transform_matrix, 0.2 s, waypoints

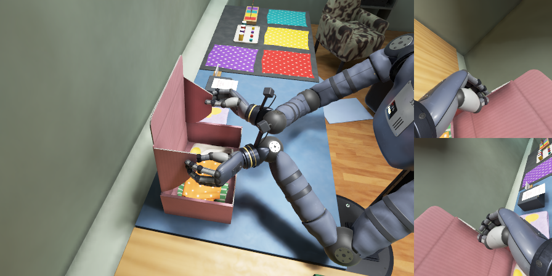R 677 -4 1050, 97 23 -4, 23 -97 0, 4, tips 14 40 124, 20 60 122, 2 58 129, -13 57 124, -28 83 110. L 674 253 1048, 100 -7 -4, -6 -100 0, 1, tips 14 -38 124, 22 -53 126, 3 -54 125, -13 -52 121, -27 -55 108. Base. Camera 551 648 1588, 14 -66 -73, -98 -19 -1
right matrix: 0.035 0.235 0.971 0.677 0.009 -0.972 0.234 -0.004 0.999 0.001 -0.036 1.050; gripper: 0.004; thumb: 0.014 0.040 0.124; index: 0.020 0.060 0.122; middle: 0.002 0.058 0.129; ring: -0.013 0.057 0.124; little: -0.028 0.083 0.110
left matrix: 0.038 -0.065 0.997 0.674 0.002 -0.998 -0.065 0.253 0.999 0.005 -0.038 1.048; gripper: 0.001; thumb: 0.014 -0.038 0.124; index: 0.022 -0.053 0.126; middle: 0.003 -0.054 0.125; ring: -0.013 -0.052 0.121; little: -0.027 -0.055 0.108
base: 0.000 0.000 0.000

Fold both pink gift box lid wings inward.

right matrix: 0.030 0.256 0.966 0.677 -0.001 -0.967 0.256 0.000 1.000 -0.009 -0.029 1.050; gripper: 0.008; thumb: 0.015 0.037 0.124; index: 0.020 0.063 0.123; middle: 0.003 0.060 0.129; ring: -0.012 0.060 0.123; little: -0.028 0.086 0.110
left matrix: 0.038 -0.085 0.996 0.675 0.007 -0.996 -0.085 0.249 0.999 0.010 -0.037 1.048; gripper: 0.004; thumb: 0.014 -0.036 0.124; index: 0.022 -0.056 0.126; middle: 0.003 -0.057 0.125; ring: -0.013 -0.055 0.121; little: -0.027 -0.058 0.108
